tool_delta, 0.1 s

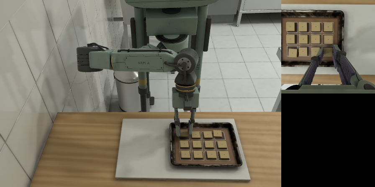R 111 724 589, -1 95 -32, -100 0 5, 28. Camera 772, -4 68 73, 100 6 0

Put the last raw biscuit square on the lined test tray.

R497500508500500500497
